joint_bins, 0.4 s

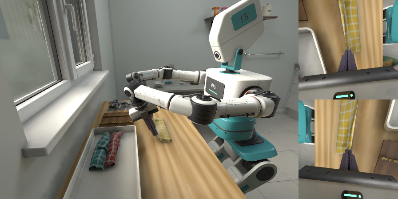R joints 97 15 -91 58 -65 107 -43, 483 -91 55, -39 8 -92, 92 2 -39, 2. L joints 95 20 -89 62 -67 107 -41, 482 112 53, -38 -10 -92, -92 -2 38, 2. Torso joints 213. Base. Camera 561 803 485, -7 -94 -34, -100 8 -1

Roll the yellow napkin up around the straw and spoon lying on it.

128 124 128 119 127 130 123 8 128 124 128 119 127 130 123 6 128 128 128 128
